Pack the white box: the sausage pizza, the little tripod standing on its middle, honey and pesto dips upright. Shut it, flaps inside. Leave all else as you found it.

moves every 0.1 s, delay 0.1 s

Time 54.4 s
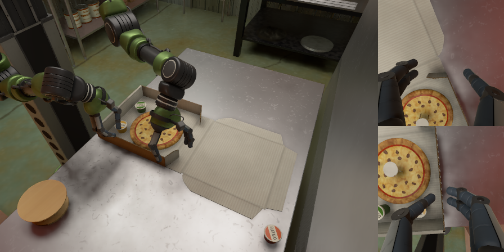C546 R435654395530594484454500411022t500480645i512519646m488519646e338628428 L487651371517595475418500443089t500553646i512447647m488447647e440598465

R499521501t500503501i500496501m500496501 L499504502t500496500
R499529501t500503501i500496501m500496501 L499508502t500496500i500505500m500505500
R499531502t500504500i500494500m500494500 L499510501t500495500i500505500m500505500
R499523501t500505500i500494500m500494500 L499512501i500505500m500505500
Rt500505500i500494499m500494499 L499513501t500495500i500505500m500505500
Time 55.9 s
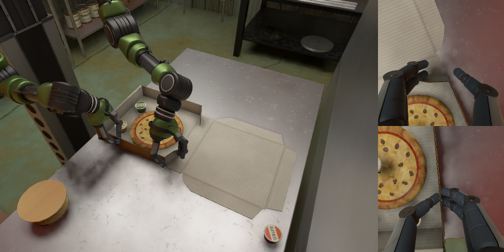C546 R435665395530594484454500411000t500492644i512506646m488506646e335628430 L482663373518595475419500441046t500532646i512469647m488468647e436603468

L471500512500486500500t500495500i500505500m500505500
R500499501 L474499509500483500500t500494500i500505500m500505500
L481499505500484500500t500494500i500505500m500500499
L487499503500486500500t500494500i500505500m500498500
L492499502t500494500i500505500m500498500
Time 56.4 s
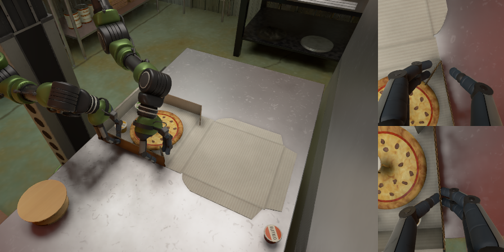C546 R435665395530594484453500411000t500492644i512506646m488506646e335628430 L473663376523595480433500426033t500524646i512476647m488471647e427612475

Lt500494500i500505500
Lt500494500i500505500
Lt500494500i500505500
Lt500494500i500500499
Lt500494500
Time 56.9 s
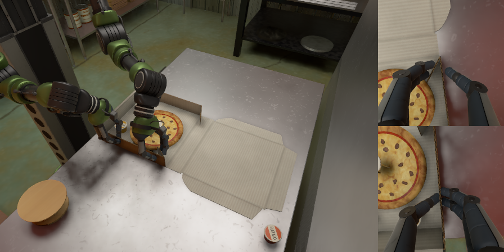C546 R435665395530594484454500411000t500492644i512506646m488506646e335628430 L472663376524595481436501423022t500515646i512481647m488470647e426613475

Lt500494500i500499500
Lt500494500
Lt500497498i500502499m500503499
Lt500491495i500509497m500509498
Lt500485491i500515494m500515496
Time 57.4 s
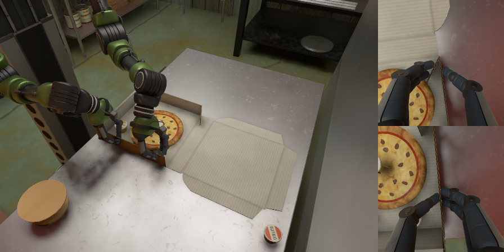C546 R435665395530594484454500411000t500492644i512506646m488506646e335628430 L472663376524595481436501423016t500509645i512480646m488472646e426613475

Lt500482490i500516494m500515496
Lt500483491i500515495m500512497
Lt500486492m500506498
L500498501499500500500t500484492i500517495m500506499
Li500517494
hold
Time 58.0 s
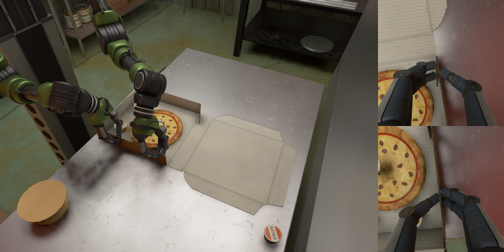C546 R435665395530594484454500411000t500492644i512506646m488506646e335628430 L472664376524595480436500423002t500504643i512484645m488486643e426613475

L500498501500500500500t500483491i500518494m500507498
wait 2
R499498501t500512494i500490495m500489495 Lt500489495i500511496m500504498
R499496501t500502499i500498499m500498499 L500496501t500498499i500502499m500501500
R499488501t500499500i500501500m500501500 L500488501t500501500i500499500m500499500
R500478502t500498500i500503500m500502500 L500479502t500502500i500498500m500497500
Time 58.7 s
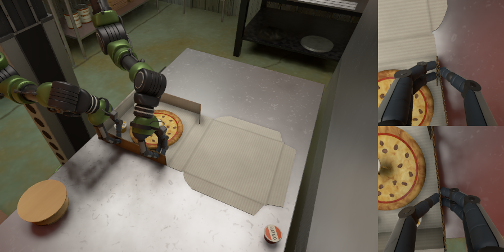C546 R435664395530594484454500411000t500490645i512507646m488507646e336628430 L472662376524595480436500423004t500506644i512483646m488485644e426613475

R502465507499500499500t500497500i500503500m500503500 L504467507500499500500t500503500i500497500m500496500
R506458516499500498500t500494500i500507500m500507500 L511462515500497500500t500509500i500494500m500493501
R515467533497500495500t500493500i500508500m500509500 L523469530500494500500t500522500i500485500m500482502
R523484550496500492500i500507500 L534483543500491500500t500528501i500478500m500475502
R529498561495500490500m500504500 L541495552500489500500t500529501i500473500m500471501
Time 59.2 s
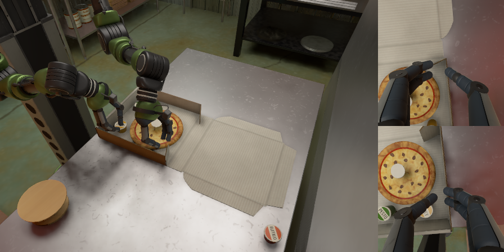C546 R438652401533593482453500411014t500483645i512514646m488515646e337628428 L477651382525595481440500420031t500521645i512473646m488472646e427613477

R531503566495500489500 L544499555500489500500t500528500i500474500m500473500
R531505567495500488500t500499501 L544500555500488500500t500519500i500484500m500484500
R531506567494500488500 L544500555501488500500i500494500m500494500
R531507567494499488500 L544500555501488500500m500502500
R531506567495499488500 L545500554501488500500
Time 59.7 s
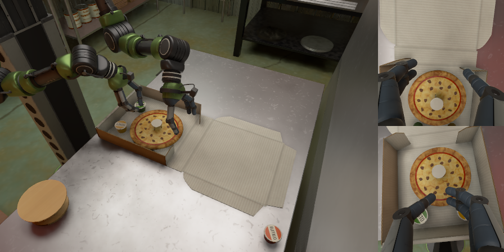C546 R453653430548584473453499412019t500481646i512517646m488517647e335628422 L498650407528595486455500411091t500553646i512446647m488444647e431618489

R532506567495499488500 L545500554500488500500
R531506565495499488500 L543500553500489499500
R527505557496499490500 L537500547500490499500
R520504546497499492500 L529500537501492499500
R512502528 L517499523
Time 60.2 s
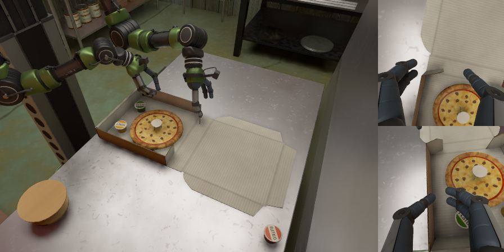C546 R465656453559574468453500412019t500481646i512517646m488517647e344629422 L514651426529595490468500405090t500554646i512446647m488446647e434619496

R505501514499500497500
L501499503500499500500
hold
hold
L499499500
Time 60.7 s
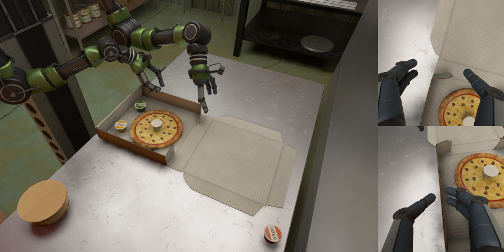C546 R467656459562572468453500412019t500481646i512517646m488517647e348629424 L517651430530595491472500404090t500554646i512446647m488446647e435618497

hold
hold
L498499499
hold
hold
R499499500
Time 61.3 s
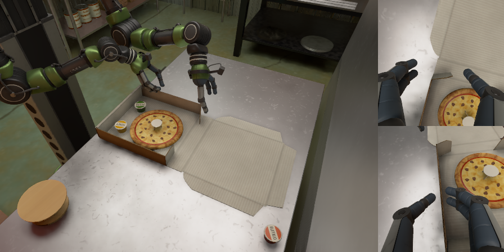C546 R468656459562572468453500412019t500481646i512517646m488517647e348629424 L517651430530595491472500404090t500554646i512446647m488446647e435618497

L499499500
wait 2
R498509501500499500500t500506499i500496500m500495500 L499502500t500495500i500505500m500505500
R497519502 L499505501
R496526503t500506500m500495500 L498508502t500495500i500505500m500505500
R496525503500499500500t500504500i500496500m500495500 L498510503t500495500i500505500m500505500
R497517503t500504500i500496500m500495500 L498512503t500495500i500505500m500505500
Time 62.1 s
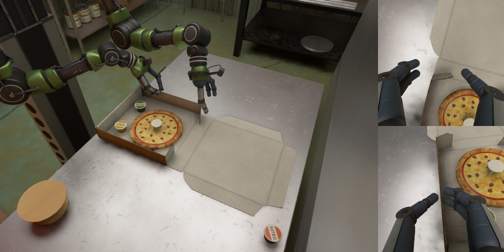C546 R467663459562572468454500411008t500488645i512513646m488512647e347629423 L517653430530595491472500404079t500548646i512452647m488452647e435619498

R498509501t500505500i500496500m500495500 L498514503500499500500t500495500i500505500m500505500
Rt500505500i500496500m500495500 L499514503t500495500i500505500m500505500
Rt500505500i500496500m500500499 L498514503t500495500i500505500m500505500
Rt500499500i500496501m500501500 L498513503t500495500i500505500m500505500
Rt500505498i500497499m500495498 L498511502t500495500i500505500m500505500
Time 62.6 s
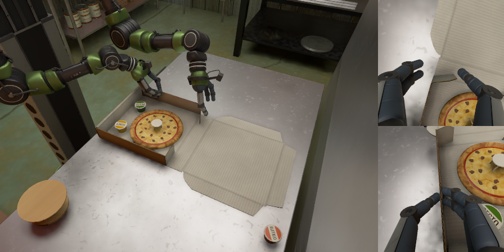C546 R467665460562572468455500411001t500491646i512509647m488510647e347629423 L517659431529595492473500404064t500540646i512459647m488459647e433620499

Rt500513493i500491495m500487495 L499509502t500495500i500505500m500505500
Rt500521488i500485492m500482492 L498507502t500495500i500505500m500505500
Rt500522487i500484492m500482492 L492505505t500495500i500505500m500505500
L485504508t500495500i500505500m500505500
L479502511500501499500t500495500i500505500m500505500
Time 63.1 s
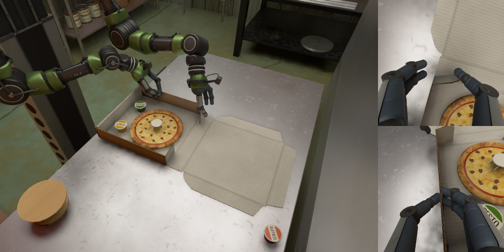C546 R467665460562572468455500411000t500493645i512507646m488507646e347629423 L515662433530595492473500404050t500533646i512466647m488466647e431621500

L475502513500503500500t500495500i500505500m500505500
Ri500484492 L476500514500505500500t500495500i500505500m500505500
L478500515500506500500t500495500i500505500m500505500
L483500513500507500500t500494500i500505500m500505500
L487500511500506500500t500499500i500505500m500505500
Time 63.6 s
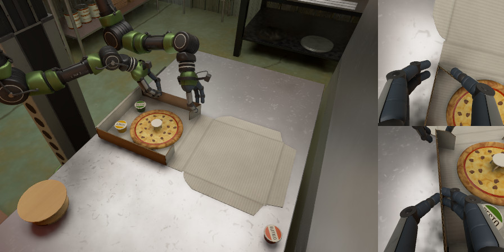C546 R467665460562572468455500411000t500493645i512507646m488507646e347629423 L506663438529595490466500406036t500527646i512473647m488473647e423625506

L492499507500505500500i500505500m500505500
Li500505500m500505500
Li500505500m500505500
Li500505500m500505500
Li500505500m500505500
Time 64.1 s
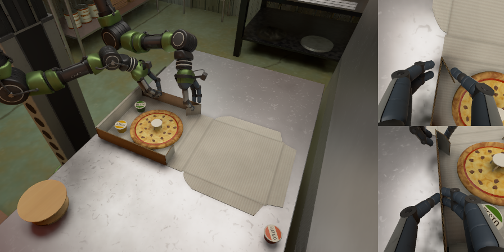C546 R467665460562572468455500411000t500493645i512507646m488507646e347629423 L504663440529595488462500407030t500527646i512481647m488481647e422625507

Li500505500m500505500
Li500505500m500505500
Li500505500m500505500
Li500506500m500505500
Li500506500m500505500
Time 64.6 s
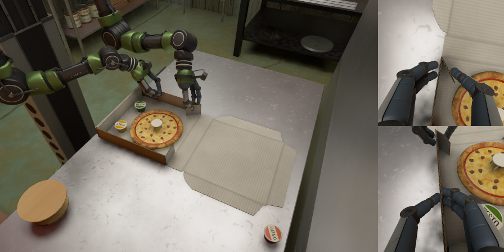C546 R467665460562572468455500411000t500493645i512507646m488507646e347629423 L504663440529595488462500407023t500527646i512487647m488487647e422625507

Li500506500m500506500
Li500506500m500500499
Lt500491498i500505498m500505498
Lt500483495i500509495m500510495
Lt500477491i500514491m500516492
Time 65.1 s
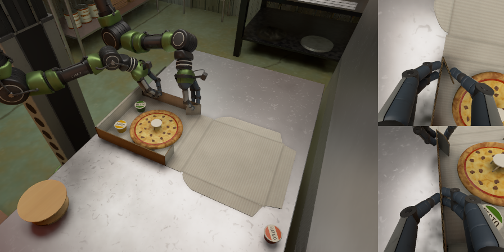C546 R467665460562572468455500411000t500493645i512507646m488507646e347629423 L504663440529595488462500407011t500521644i512494646m488492646e422625507

Lt500484493i500514492m500515493
Lt500491497i500512495m500513495
Lt500494499i500509497m500511496
hold
Lt500494498i500506497m500508497
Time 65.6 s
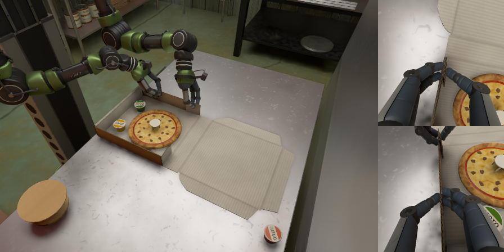C546 R467665460562572468454500411000t500493645i512507646m488507646e347629423 L504663440529595488462500407002t500517643i512498645m488496645e422625507

L499498500t500497499i500502499m500502499
L499496500t500500499i500499500m500499500
Rt500520489m500482491 L499488500t500502499i500498499m500498499
L500479500500499500500t500503499i500497499m500497499
L504468500497497500500t500504500i500496499m500496499
L510463499494495500500t500512502i500480502m500482501
L519472498489492501500i500480502
